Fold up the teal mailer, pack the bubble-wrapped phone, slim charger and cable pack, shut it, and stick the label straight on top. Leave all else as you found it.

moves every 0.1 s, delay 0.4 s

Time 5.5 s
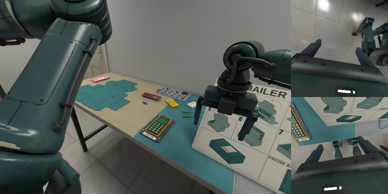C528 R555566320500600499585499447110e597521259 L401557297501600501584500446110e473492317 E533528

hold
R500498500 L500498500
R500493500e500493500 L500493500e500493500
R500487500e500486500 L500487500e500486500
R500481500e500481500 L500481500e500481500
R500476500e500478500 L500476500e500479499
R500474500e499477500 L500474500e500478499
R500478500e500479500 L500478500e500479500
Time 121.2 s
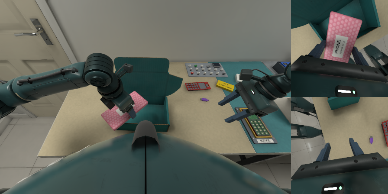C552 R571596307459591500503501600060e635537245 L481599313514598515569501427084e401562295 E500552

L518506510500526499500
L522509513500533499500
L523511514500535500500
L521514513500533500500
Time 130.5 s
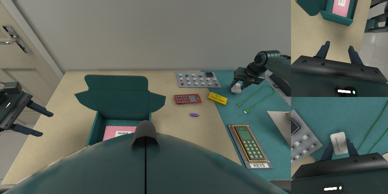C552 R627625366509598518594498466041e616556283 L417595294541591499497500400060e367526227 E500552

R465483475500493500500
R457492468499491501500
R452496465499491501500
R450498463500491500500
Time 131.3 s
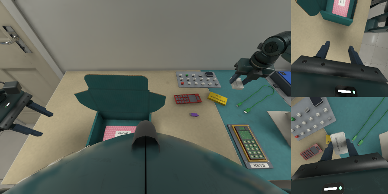C552 R604602349506598519598498480041e628545270 L417595294541591499497500400060e367526227 E500552

R449498467499490501500
R449498468499490501500
R449498470499490500500
R449499470499490500500
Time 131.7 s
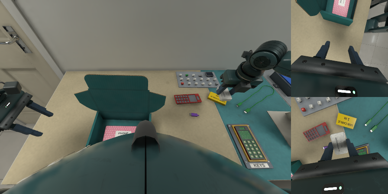C552 R582601333503598520600498494041e630544265 L417595294541591499497500400060e367526227 E500552

R448499470500489501500
R447498473500488501500e475511535
R445499476499487500500e467512542
R442499479499485500500e457513545
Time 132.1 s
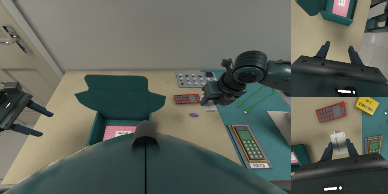C552 R560600318500598519600498510041e627547270 L417595294541591499497500400060e367526227 E500552

R440499481499484501500e449513543
R439500483499483501500e444512539
R438500483500482501500e440510534
R438500481500481500500e437507529
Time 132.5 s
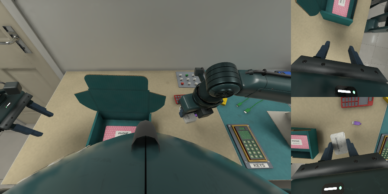C552 R537600307496598519596499528041e616552286 L417595294541591499497500400060e367526227 E500552

R440500481500482500500e437505522
R451500483500486501500e449501514
R465500487500490501500
R482500493499494501500
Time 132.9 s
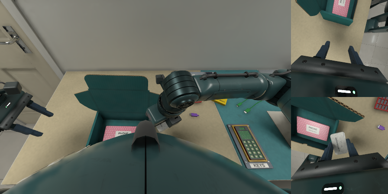C552 R510600299491598516585499552041e591557303 L417595294541591499497500400060e367526227 E500552

hold
hold
hold
R491502503500493500500
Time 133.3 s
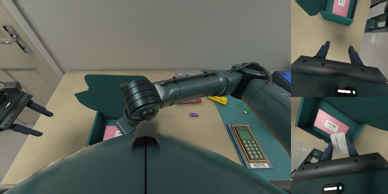C552 R491600292488598514573499568041e568558310 L417595294541591499497500400060e367526227 E500552

R482504506500484500500
R472506509500475500500
R465509511500469501500
R463510511500466501500
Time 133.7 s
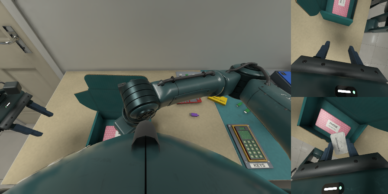C552 R490600292487598513572500569041e567558310 L417595294541591499497500400060e367526227 E500552

R464511511500467501500
R470518509500473501500
R479526507500480500500
R489536504500488500500
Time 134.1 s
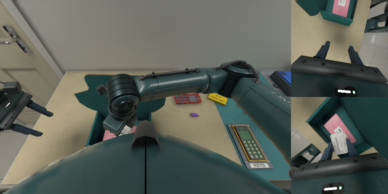C552 R477603296482598507539501592041e561557311 L417595294541591499497500400060e367526227 E500552

R496542501
R500537500
R501527500500500500513
R501514500
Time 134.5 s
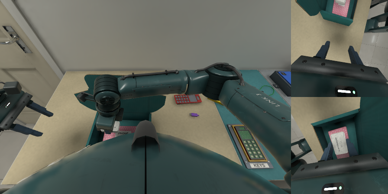C552 R465612299481598499503501600041e551559310 L417595294541591499497500400060e367526227 E500552

R500505500
hold
hold
R500499500
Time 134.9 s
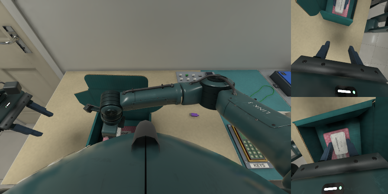C552 R465627299481598498501502600047e550566307 L417595294541591499497500400060e367526227 E500552

hold
hold
hold
R500486500
R500471500e501484507
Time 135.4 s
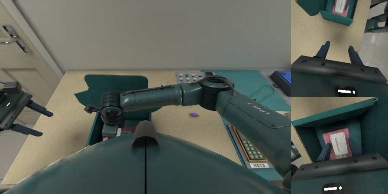C552 R465627299481598499501502600054e550567307 L417595294541591499497500400060e367526227 E500552

R502457500e502477509
R508450500500501500500e507475509
R528464500500503499500
R548484501499505498503
R559495502499506498500
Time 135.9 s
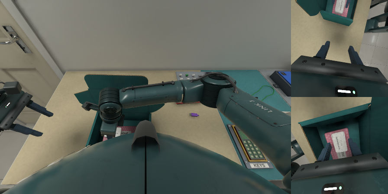C552 R465621299481598499501502600054e551563308 L417595294541591499497500400060e367526227 E500552

R564499501499506497500
R565501501499507497500
R566502501499507497504
R566502501499506497500e562490475
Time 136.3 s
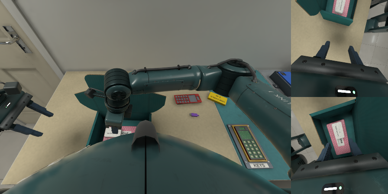C552 R477606300482598499505502600058e561556311 L417595294541591499497500400060e367526227 E500552

R566501501499506497500
R565501502499507497500
R564501505499507497504
R562502511499507497500
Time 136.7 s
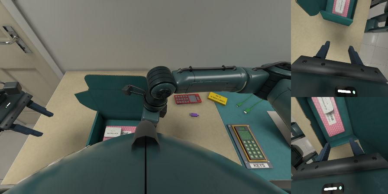C552 R505605301485599500516502599061e588555305 L417595294542591499497500400060e367526227 E500552

R559502518499507497503
R555501526499507496500
R552501533499507496500
R551501538499507497500
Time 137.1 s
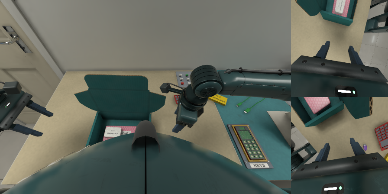C552 R533605302489599500525502597065e613550289 L417595294541591499497500400060e367526227 E500552

R550502541500507497504
R549501542500508497500e501494499
R549501542499508497500e498494505
R548501541500507497500
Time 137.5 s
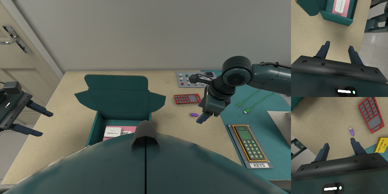C552 R557606313493600500536503593068e625545274 L417595294541591499497500400060e367526227 E500552

R547504540500507497504
R540513534500506497500
R530523526500505497500
R516530515
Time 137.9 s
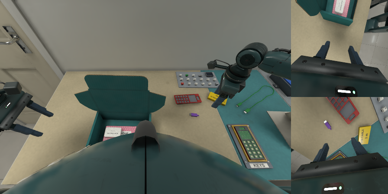C552 R579607332497600499546502589072e626543273 L417595294541591499497500400060e367526227 E500552

R504530505
R499519500
hold
R499501500
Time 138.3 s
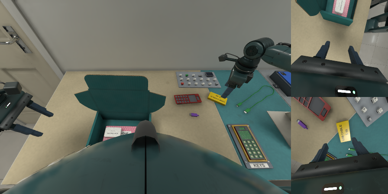C552 R597612346501600498554501584076e623545278 L417595294541591499497500400060e367526227 E500552

hold
hold
hold
R499509504500499500500
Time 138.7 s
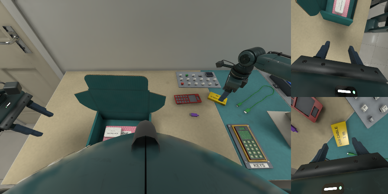C552 R598620348501600499554501584076e622548279 L417595294541591499497500400060e367526227 E500552

R498519509500498500492
R499523507
R500520503500499500490
R500515501
R500510500
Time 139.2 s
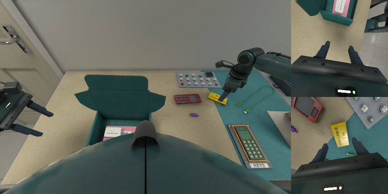C552 R598622348501600499554500584076e621549280 L417595294541591499497500400060e367526227 E500552

R500505500
hold
hold
R500500500500500500481
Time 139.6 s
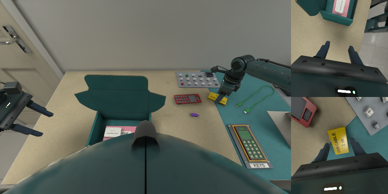C552 R597631350501600498552501585066e618553283 L417595294541591499497500400060e367526227 E500552

hold
R500499500
hold
hold
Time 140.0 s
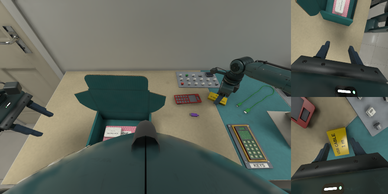C552 R597632350501600499552500585066e618553283 L417595294541591499497500400060e367526227 E500552

hold
R500489500
R500477500e505488498
R499465500e506484498
R499457499e507482496
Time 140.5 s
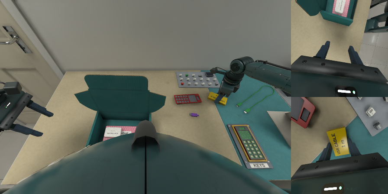C552 R597632350501600499552501585049e618553283 L417595294541591499497500400060e367526227 E500552

R497455497
R492459492
R481469482500502500500
R470479472
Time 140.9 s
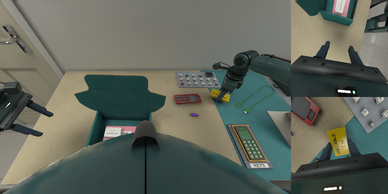C552 R597623350501600499553500585049e620549282 L417595294541591499497500400060e367526227 E500552

R461486465499503500500
R456491461499503500500
R455493458500503500500
R454493458500503501500
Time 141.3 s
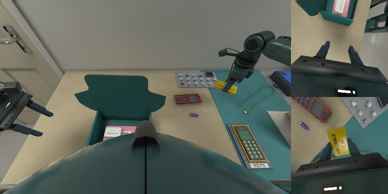C552 R593605346501600499553500584049e623543278 L417595294541591499497500400060e367526227 E500552

R454493458499503501500e497497506
R453494458499503501500
R452494460499503500500
R451494462499504500500
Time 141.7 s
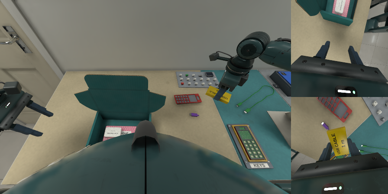C552 R575600329502600499557499582049e625542275 L417595294541591499497500400060e367526227 E500552

R448495468499505501500
R445497475499505501500
R442499482499506501500
R442500487500507500500
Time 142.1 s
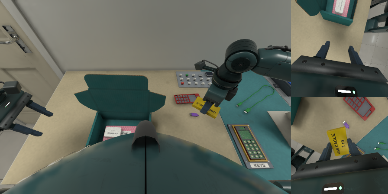C552 R555596311502600499561500580049e622541280 L417595294541591499497500400060e367526227 E500552

R452500492500506500500
R465500495500504501500e465500519
R482500497
hold
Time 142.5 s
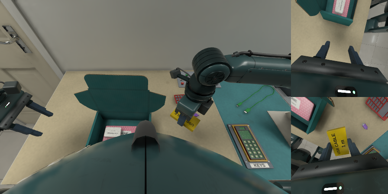C552 R532595300502600499567500574049e606544297 L417595294541591499497500400060e367526227 E500552

hold
R500500500
B499501500
B493505500
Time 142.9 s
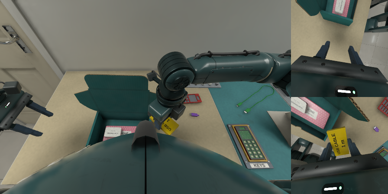C552 R516595297502600499571500570049e590545307 L417595294541591499497500400060e367526227 E500552

B482513500
B471521500
B463526500
B460528499
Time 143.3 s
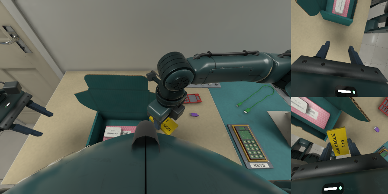C552 R516595297501600499571500570049e590545307 L417595294541591499497500400060e367526227 E500552

B463526499
B471521500
B482513500
hold
